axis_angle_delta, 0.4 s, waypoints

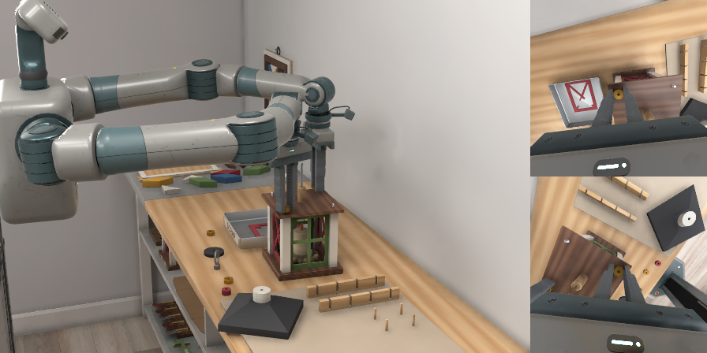R 640 -77 197, 0 0 -100, -93 -38 0, 23. L 769 51 198, 1 0 -100, 0 -100 0, 22. Base. Camera 89 -1940 918, 25 92 -31, 97 -26 -1

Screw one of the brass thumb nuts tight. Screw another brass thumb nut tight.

right position: 0.1 0.0 0.0; rotation: 0.00 -0.01 -1.00 59.9; gripper: 0.0
left position: 0.1 -0.1 -0.1; rotation: 0.01 0.00 -1.00 59.8; gripper: 0.0
base: 0.0 0.0 0.0
